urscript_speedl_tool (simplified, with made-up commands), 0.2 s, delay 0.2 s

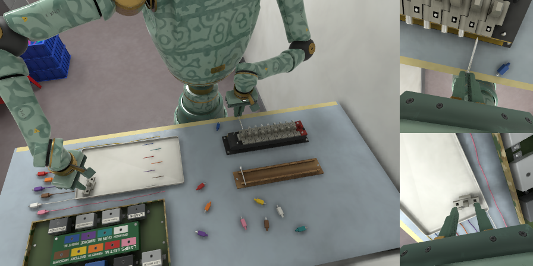R -396 715 261, -1 100 -1, -8 -1 -100, 34. L 154 721 553, 1 100 0, -98 0 -18, 8. Base. Camera 769, 0 84 54, 100 0 0

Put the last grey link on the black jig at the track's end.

right: speedl(in_tool([0.003, 0.000, 0.021, 0.00, 0.00, 0.00]), a=5)
right: rq_move(176)
left: speedl(in_tool([0.000, 0.000, 0.000, 0.00, 0.00, 0.00]), a=5)
left: rq_move(255)
set_base([0.000, 0.000, 0.00])
